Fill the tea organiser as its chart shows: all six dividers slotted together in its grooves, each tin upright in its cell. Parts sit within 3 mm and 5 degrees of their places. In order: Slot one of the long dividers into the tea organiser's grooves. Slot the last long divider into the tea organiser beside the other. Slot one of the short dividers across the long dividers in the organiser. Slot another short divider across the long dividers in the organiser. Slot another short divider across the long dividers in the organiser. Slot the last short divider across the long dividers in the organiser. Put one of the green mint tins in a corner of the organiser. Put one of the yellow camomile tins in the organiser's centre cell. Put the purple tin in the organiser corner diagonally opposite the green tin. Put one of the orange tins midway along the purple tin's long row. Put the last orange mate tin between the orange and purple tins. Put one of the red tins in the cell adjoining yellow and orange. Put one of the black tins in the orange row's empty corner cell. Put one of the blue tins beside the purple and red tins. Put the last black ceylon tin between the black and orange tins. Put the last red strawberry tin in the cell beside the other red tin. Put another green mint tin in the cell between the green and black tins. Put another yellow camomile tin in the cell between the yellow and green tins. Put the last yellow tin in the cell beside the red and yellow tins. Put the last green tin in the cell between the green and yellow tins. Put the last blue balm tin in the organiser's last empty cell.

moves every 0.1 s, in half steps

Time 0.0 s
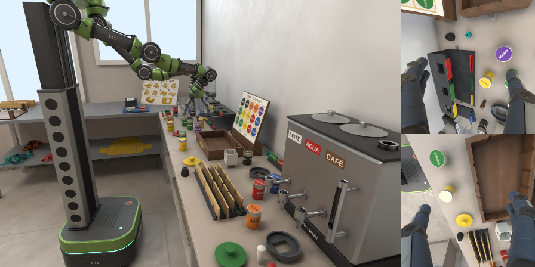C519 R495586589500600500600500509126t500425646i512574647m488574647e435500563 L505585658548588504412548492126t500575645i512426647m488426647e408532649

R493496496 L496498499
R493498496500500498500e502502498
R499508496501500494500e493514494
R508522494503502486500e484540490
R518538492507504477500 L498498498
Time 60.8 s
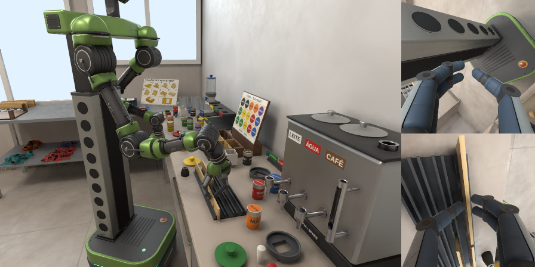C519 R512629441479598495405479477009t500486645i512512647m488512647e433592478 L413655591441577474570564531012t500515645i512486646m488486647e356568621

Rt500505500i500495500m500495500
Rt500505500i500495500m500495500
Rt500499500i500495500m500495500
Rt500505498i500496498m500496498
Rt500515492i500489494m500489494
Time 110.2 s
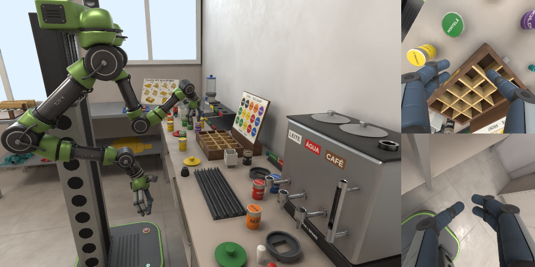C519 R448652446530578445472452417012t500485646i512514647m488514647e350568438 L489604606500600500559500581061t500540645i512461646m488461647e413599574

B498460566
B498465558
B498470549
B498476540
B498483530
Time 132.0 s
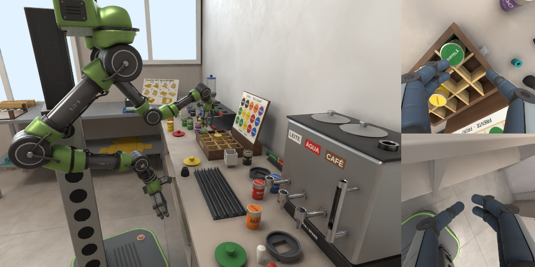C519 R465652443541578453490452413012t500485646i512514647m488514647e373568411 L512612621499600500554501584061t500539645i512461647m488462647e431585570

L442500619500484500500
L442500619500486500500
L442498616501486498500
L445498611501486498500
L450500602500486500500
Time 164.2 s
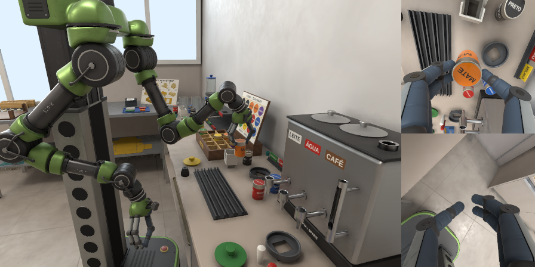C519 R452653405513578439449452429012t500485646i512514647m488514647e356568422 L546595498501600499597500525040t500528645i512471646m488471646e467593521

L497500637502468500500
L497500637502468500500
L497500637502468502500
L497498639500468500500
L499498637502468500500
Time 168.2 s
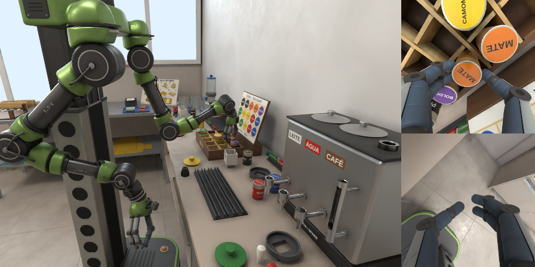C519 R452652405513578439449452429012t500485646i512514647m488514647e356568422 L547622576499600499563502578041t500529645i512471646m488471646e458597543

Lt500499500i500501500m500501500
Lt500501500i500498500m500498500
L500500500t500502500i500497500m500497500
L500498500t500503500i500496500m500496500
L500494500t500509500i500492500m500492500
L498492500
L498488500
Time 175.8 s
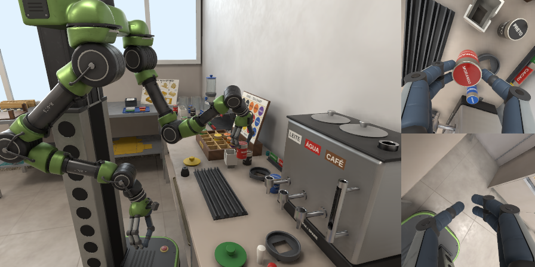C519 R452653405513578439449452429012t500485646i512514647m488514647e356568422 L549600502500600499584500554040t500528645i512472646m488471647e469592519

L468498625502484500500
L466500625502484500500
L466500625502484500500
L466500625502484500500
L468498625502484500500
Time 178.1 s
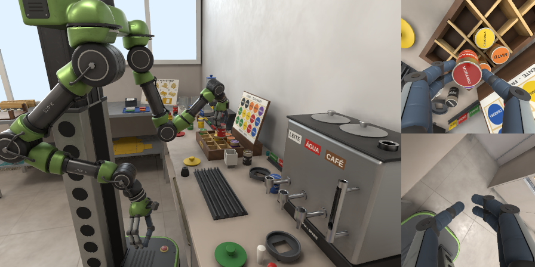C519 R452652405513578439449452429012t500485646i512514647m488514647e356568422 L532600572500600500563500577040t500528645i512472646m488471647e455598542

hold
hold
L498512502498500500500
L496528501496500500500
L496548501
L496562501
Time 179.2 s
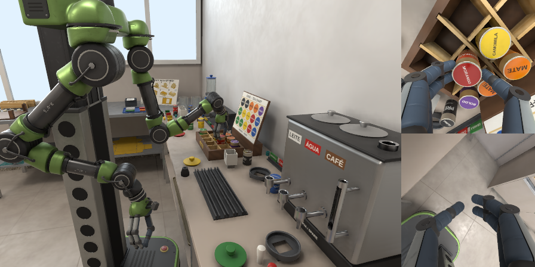C519 R452652405513578439449452429012t500485646i512514647m488514647e356568422 L531619572500600498563501577040t500528645i512472646m488471647e445601540

L500526500
hold
L498504500
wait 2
L500502498t500493499i500506499m500507499
L500504498t500501500i500501500m500501500
L500502500t500501500i500498500m500499500
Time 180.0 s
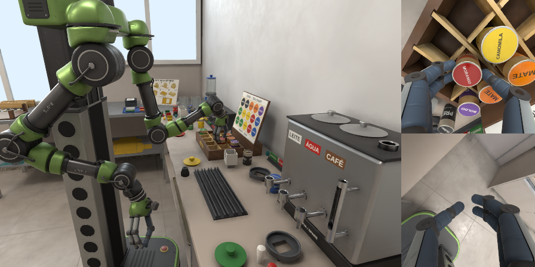C519 R452652405513578439449452429012t500485646i512514647m488514647e356568422 L531622572500600498563501577042t500530645i512471646m488470647e444601540

L498500500t500502500i500497500m500497500
L500498500t500503500i500496500m500496500
L500494500t500508500i500492500m500492500
L500492500t500509500
L498488500t500506500
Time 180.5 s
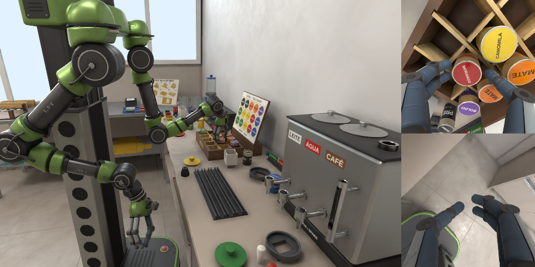C519 R452652405513578439449452429012t500485646i512514647m488514647e356568422 L531621572500600498563501577058t500538645i512463646m488463647e444601540

L498480500i500497500
L500468496
L514454482
L531446462
L551458434
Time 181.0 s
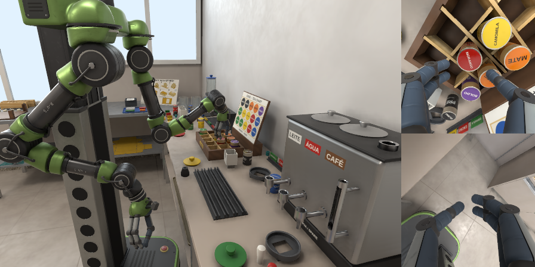C519 R452652405513578439449452429012t500485646i512514647m488514647e356568422 L534613568501600499563501577061t500540645i512461646m488462647e448600540

L567476414
L577492401
L582498395
L582498393500500500500
L580498395
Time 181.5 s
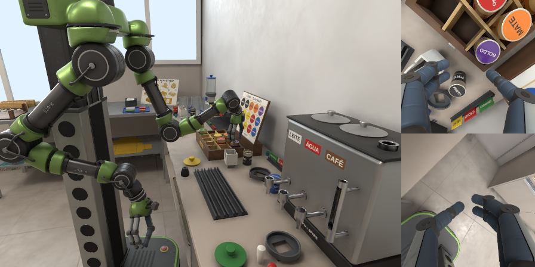C519 R452652405513578439449452429012t500485646i512514647m488514647e356568422 L551611547500600499563501577061t500540645i512461646m488462647e463596536

L575498400
L568500410500500500500
L549508433
L529516461
L510514483
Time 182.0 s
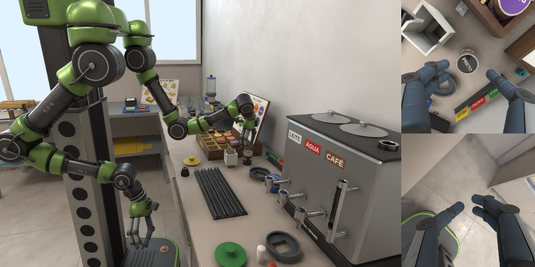C519 R452653405512578439449452429012t500485646i512514647m488514647e356568422 L563613531499600499563501578061t500540645i512461646m488462647e474591530

hold
L498502500500500498500
L498500502
hold
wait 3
L498498502
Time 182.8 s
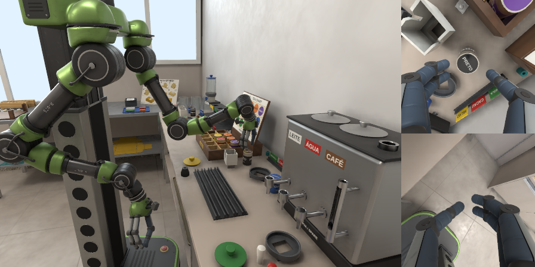C519 R452652405513578439449452429012t500485646i512514647m488514647e356568422 L563614531500600500563500578061t500540645i512461646m488462647e474591530

hold
hold
L498510502
L496522501
L496534501
L498540502
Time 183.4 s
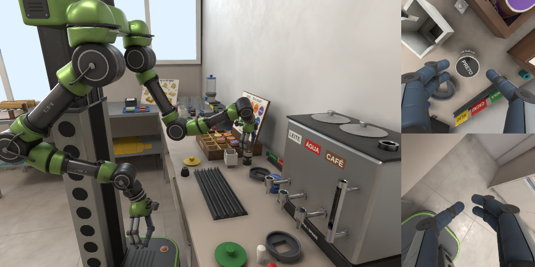C519 R452652405513578439449452429012t500485646i512514647m488514647e356568422 L563618531500600500563500578061t500540645i512461646m488462647e472592530

L498538500
L498532500
L498520500
hold
hold
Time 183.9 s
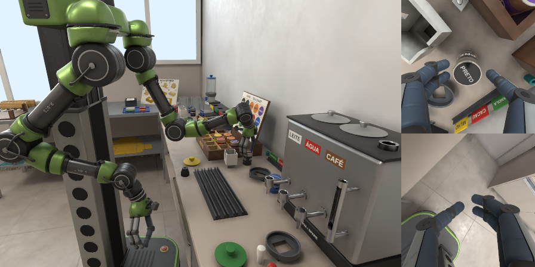C519 R452652405513578439449452429012t500485646i512514647m488514647e356568422 L563623531500600500563500578061t500540645i512461646m488462647e471593530

hold
L498502500t500496500i500504500m500504500
Lt500488500i500512500m500512500
L498504500t500488500i500512500m500512500
L500504502t500489500i500512500m500511500
L498502502t500497499i500502499m500502499
L498496502t500492498i500504499m500507498
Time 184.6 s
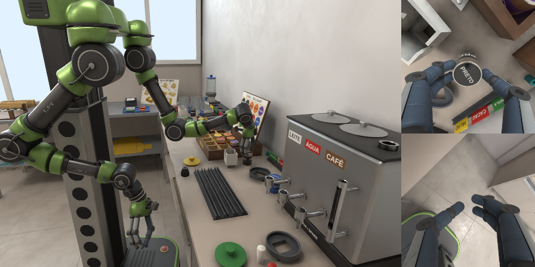C519 R452652405513578439449452429012t500485646i512514647m488514647e356568422 L563624531500600500563500578042t500530646i512471647m488470647e470593530

L498484500t500486496i500509498m500511497
L500464500502498500500t500486496i500510498
L500436500t500485496i500512497m500514497
L498416504
L492402519500498500500
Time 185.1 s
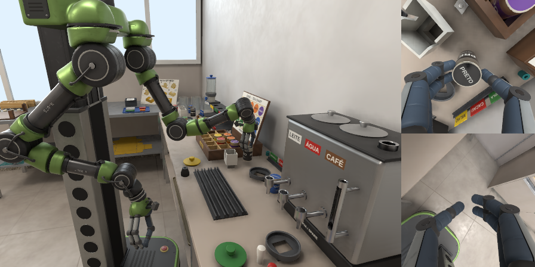C519 R452652405512578439449452429012t500485646i512514647m488514647e356568422 L563615531500600500563500578040t500528645i512472646m488471647e473591530

L485400542500494500500
L475416573500488500500
L468440599500484500500
L462464614500480502500
L459480620500480502500
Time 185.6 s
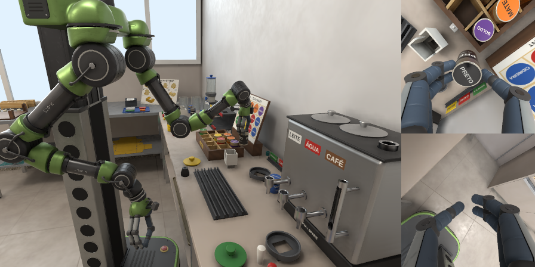C519 R452653405513578439449452429012t500485646i512514647m488514647e356568422 L558599547500600500555500583040t500528645i512472646m488471647e476590535

L461488622500480500500
L459490622500480500500
L461490622500478500500
L459490622502478500500
L459492622502478500500
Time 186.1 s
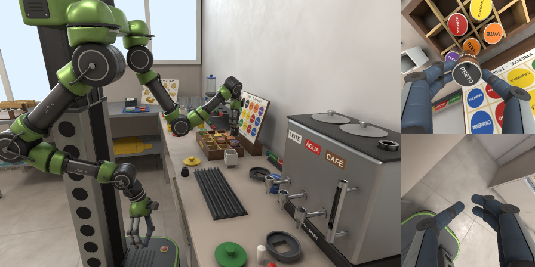C519 R452652405513578439449452429012t500485646i512514647m488514647e356568422 L550597574500600499541500591040t500528645i512472646m488471647e474591545

L459492620502480500500
L461490620500480500500
L461490620500480500500
L461490622502480500500
L461492620502480500500
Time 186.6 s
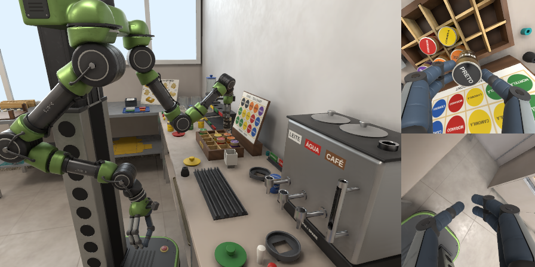C519 R452652405513578439449452429012t500485646i512514647m488514647e356568422 L542596600500600499527501596040t500528645i512472646m488471647e473590555

L462496612502480500500
L465504600502482500500
L475516571502488500500
L485526542
L492520517
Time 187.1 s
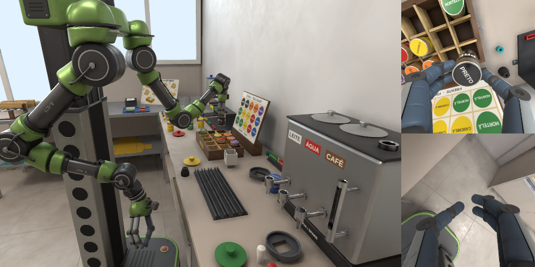C519 R452652405513578439449452429012t500485646i512514647m488514647e356568422 L535598620500600500516500599040t500528645i512472646m488471647e472588563

L495510505500498498500
hold
hold
hold
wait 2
L499498496
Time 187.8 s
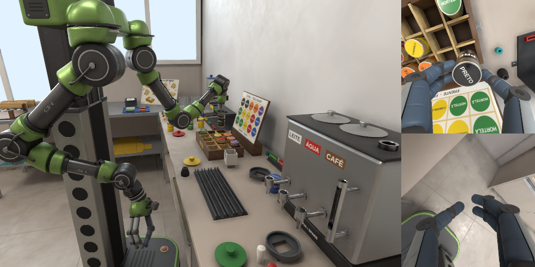C519 R452652405513578439449452429012t500485646i512514647m488514647e356568422 L535599621500600500515500599040t500528645i512472646m488471647e471588563

L499496494
hold
hold
hold
L500512502
L500530504498500500500
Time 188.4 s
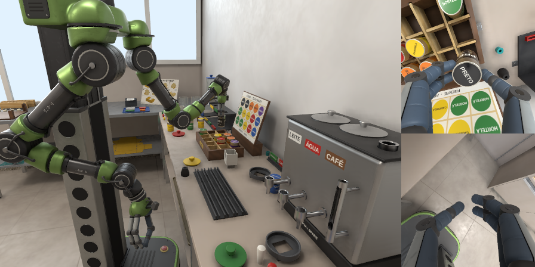C519 R452652405513578439449452429012t500485646i512514647m488514647e356568422 L535600621500600500515500599040t500528645i512472646m488471647e471589563

L500550504
L500562502
L498570500
L498572498
L498564498
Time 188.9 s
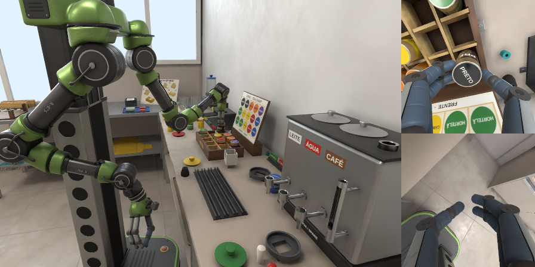C519 R452652405513578439449452429012t500485646i512514647m488514647e356568422 L535613621500600499515501599040t500528645i512472646m488471647e467591561

L498552498
L498538498
L498524500
L498512500
hold
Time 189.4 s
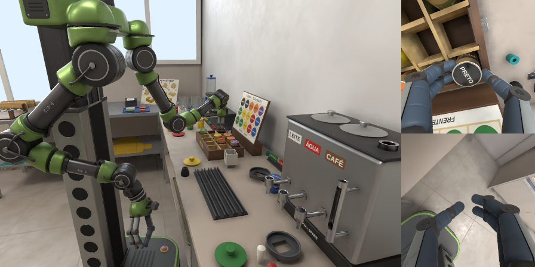C519 R452652405513578439449452429012t500485646i512514647m488514647e356568422 L535622621500600499515501599040t500528645i512472646m488471647e464593559

L498500498
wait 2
L498502498t500493499i500506499m500507499
Lt500499500i500500501m500500501
Lt500501500i500498500m500498500
L498500500t500502500i500497500m500497500
L500498500t500503500i500496500m500496500
L500494500t500508500i500493500m500493500
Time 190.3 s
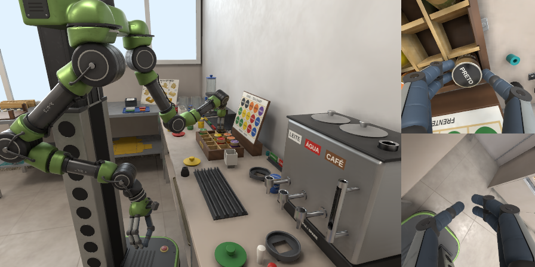C519 R452652405513578439449452429012t500485646i512514647m488514647e356568422 L535622621500600499515501599046t500531645i512469647m488468647e464593559

L500490500t500509500i500493500m500493500
L498488498
L498478498i500497500
L499466494
L505452476
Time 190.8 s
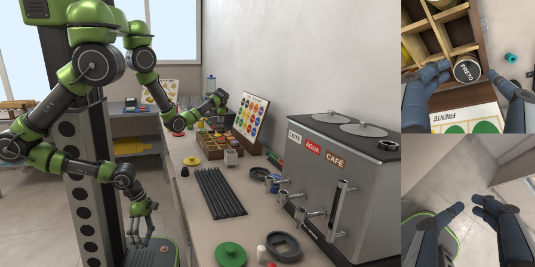C519 R452652405513578439449452429012t500485646i512514647m488514647e356568422 L535619621501600499515501599061t500540645i512462647m488461647e465592559

L510446451
L520458418500504500500
L526476390500510500500
L532492373500518502500
L532498369500524500500
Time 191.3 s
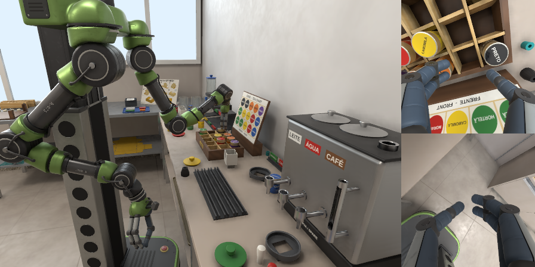C519 R452652405512578439449452429012t500485646i512514647m488514647e356568422 L540611603500600499520500598061t500540645i512462647m488461647e466593553

L534498369500530500500
L534500369498536500500
L536500369498540500500
L538498370498542500500
L538498370500544500500
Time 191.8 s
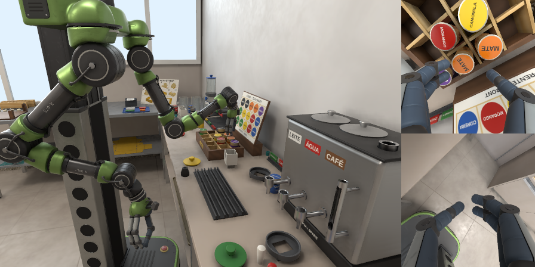C519 R452652405513578439449452429012t500485646i512514647m488514647e356568422 L548611575500600499545501589062t500540645i512462647m488461647e465595544

L536498369500544500500
L536500371500544500500
L536500371498542500500
L536500371498542500500
L536498371498542500500
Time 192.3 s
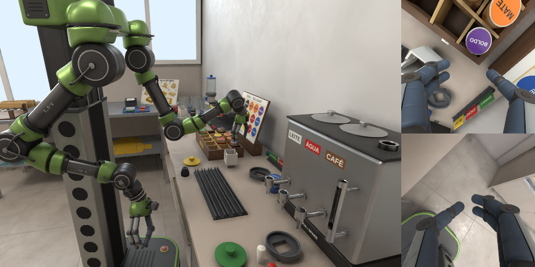C519 R452652405513578439449452429012t500485646i512514647m488514647e356568422 L556611547499600500572501570062t500540645i512462647m488461647e467594536

L536498369498544500500
L538498370498544500500
L536498371500544498500
L536498371500542498500
L536500371498542498500
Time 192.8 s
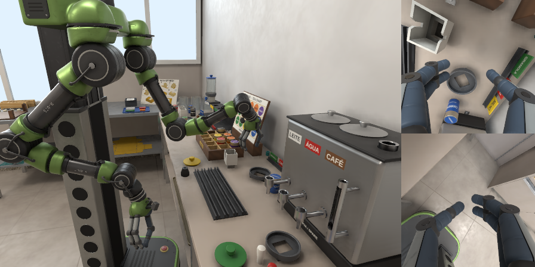C519 R452652405513578439449452429012t500485646i512514647m488514647e356568422 L565611518499600501590500543062t500540645i512462647m488461647e473591527

L538498372498544500500
L536498371498544500500
L536498371498544500500
L536498371498542498500
L536498371498542498500
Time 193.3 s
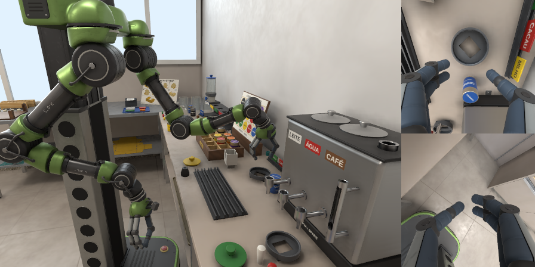C519 R452653405513578439449452429012t500485646i512514647m488514647e356568422 L573612490499600500599501511062t500540645i512462647m488461647e481585517

L533498377498540498500
L532500389498538500500
L523510416498528500500
L515516445498520498500
L505516472
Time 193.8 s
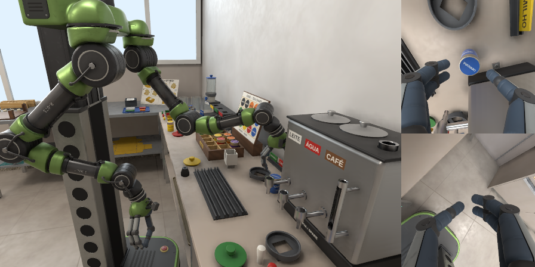C519 R452653405513578439449452429012t500485646i512514647m488514647e356568422 L580613468499600500599501486062t500540645i512462647m488461647e488577508

hold
hold
L500498502500500500500
L500498502
hold
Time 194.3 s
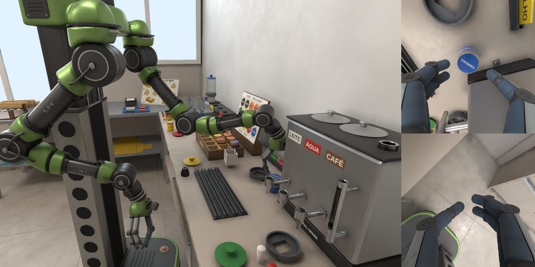C519 R452653405513578439449452429012t500485646i512514647m488514647e356568422 L580614466500600500599500484062t500540645i512462647m488461647e488577507

L498500502
L498510504
L498520504
L498532504
L500538504
L500538504
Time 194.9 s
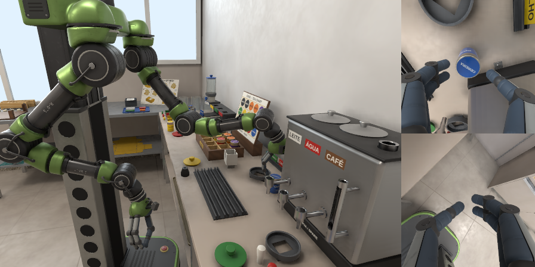C519 R452653405513578439449452429012t500485646i512514647m488514647e356568422 L580619467500600500599500484062t500540645i512462647m488461647e487577508

L498532504
L498520502
hold
hold
hold
hold
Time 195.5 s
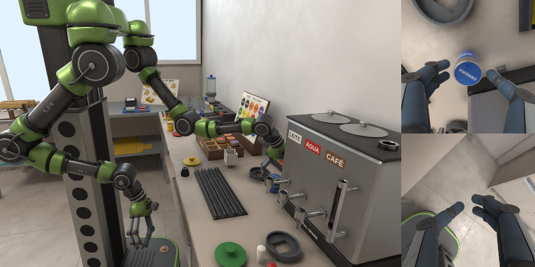C519 R452653405513578439449452429012t500485646i512514647m488514647e356568422 L580624467500600500599500484062t500540645i512462647m488461647e486578508

hold
hold
L498498504
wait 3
L500500502t500496501i500504500m500504500
L500502502t500488501i500512500m500512500
L498504502t500488500i500512500m500512500
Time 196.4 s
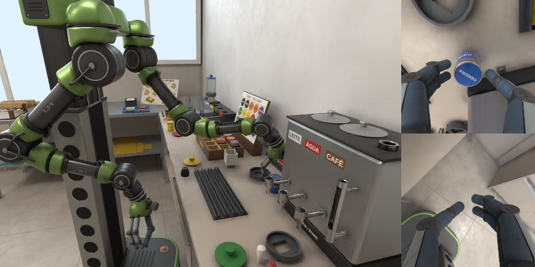C519 R452653405513578439449452429012t500485646i512514647m488514647e356568422 L580624467500600500599500484053t500535646i512466647m488465647e486578508

Lt500489500i500511500m500512500
L498500502t500495499i500503499m500504499
L498494502t500490497i500506498m500507498
L498482502t500484495i500510497m500511497
L500462502i500511497m500512496
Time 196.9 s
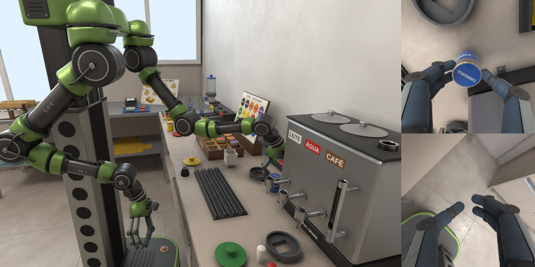C519 R452653405512578439449452429012t500485646i512514647m488514647e356568422 L580623467500600500599500484040t500528645i512472647m488470647e486578508

L498434502t500484495i500513497m500514496
L495412505500498500500
L485400524500492500500
L474402549500484500500t500485496
L460424580500474500500
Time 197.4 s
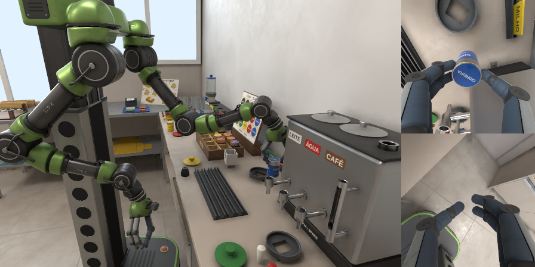C519 R452653405513578439449452429012t500485646i512514647m488514647e356568422 L578604472500600500599500490040t500528645i512472646m488470647e487578509

L449448601500466500500
L442474614500462502500
L439488617500460502500
L437496619500460502500
L437500619502460500500
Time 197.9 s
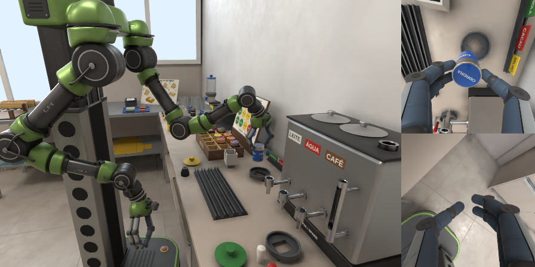C519 R452653405513578439449452429012t500485646i512514647m488514647e356568422 L566599496500600499598500518040t500528645i512472646m488470647e479586518

L437500619502460500500
L437502619502460502500
L439500619502460502500
L439500619500460502500
L439500619502460500500
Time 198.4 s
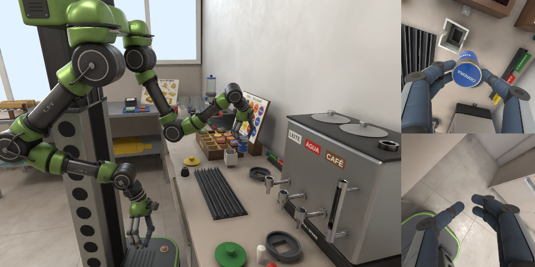C519 R452652405513578439449452429012t500485646i512514647m488514647e356568422 L553599522500600499589500546040t500528645i512472646m488471647e469593528

L437502619502460500500
L437500617502460502500
L439500617500462502500
L442500612500462500500
L447500602502466500500
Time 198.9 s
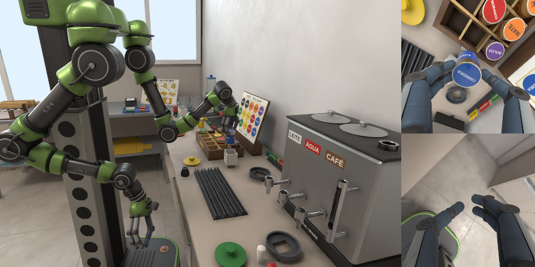C519 R452652405513578439449452429012t500485646i512514647m488514647e356568422 L540600547500600499571500570040t500528645i512472646m488471647e460597536

L458500579502472500500
L469498559502480500500
L482498532
hold
L498498504
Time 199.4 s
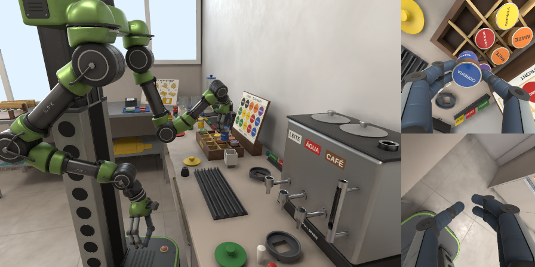C519 R452652405513578439449452429012t500485646i512514647m488514647e356568422 L535600557500600500563500578040t500528645i512472646m488471647e457598538

hold
hold
L500514500500500502500
L500530500500500504500
L498550500498500504500
L500562500
